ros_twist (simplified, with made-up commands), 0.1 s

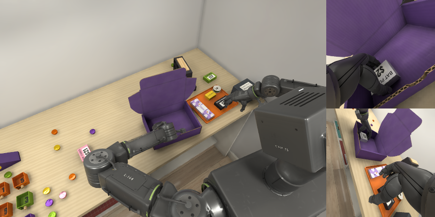R 427 -244 132, 0 0 -100, 71 71 0, 62, tips 13 2 104, 18 76 106, 3 76 105, -11 77 102, -23 78 91. L 488 115 20, 0 0 -100, -100 1 0, 60, tips 13 -3 105, 17 -75 105, 3 -75 105, -10 -76 102, -23 -75 91. Base. Camera 25 287 865, 57 -22 -79, -38 -92 -2

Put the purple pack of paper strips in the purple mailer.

right_twist: {linear: {x: 0.000, y: 0.000, z: 0.000}, angular: {x: 0.00, y: 0.00, z: 0.00}}
right_gripper: {position: 0.062}
right_thumb: {thumb_x: 0.000, thumb_y: 0.000, thumb_z: 0.000}
right_index: {index_x: 0.000, index_y: 0.000, index_z: 0.000}
right_middle: {middle_x: 0.000, middle_y: 0.000, middle_z: 0.000}
right_ring: {ring_x: 0.000, ring_y: 0.000, ring_z: 0.000}
right_little: {little_x: 0.000, little_y: 0.000, little_z: 0.000}
left_twist: {linear: {x: 0.000, y: 0.000, z: 0.000}, angular: {x: 0.00, y: 0.00, z: 0.00}}
left_gripper: {position: 0.060}
left_thumb: {thumb_x: 0.000, thumb_y: 0.000, thumb_z: 0.000}
left_index: {index_x: 0.000, index_y: 0.000, index_z: 0.000}
left_middle: {middle_x: 0.000, middle_y: 0.000, middle_z: 0.000}
left_ring: {ring_x: 0.000, ring_y: 0.000, ring_z: 0.000}
left_little: {little_x: 0.006, little_y: 0.016, little_z: 0.001}
cmd_vel: {linear: {x: 0.000, y: 0.000}, angular: {z: 0.00}}
